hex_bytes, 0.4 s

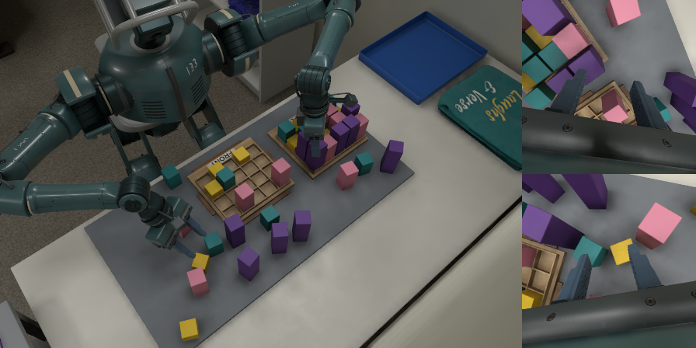R -151 962 406, 52 84 -17, -38 5 -92, 48. L 151 902 659, 15 99 -9, -16 -6 -98, 57. Base. Camera 1075, 1 85 53, 100 -1 0

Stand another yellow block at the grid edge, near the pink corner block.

7888D98908AAA2764E9138008008008008008007B1800800800
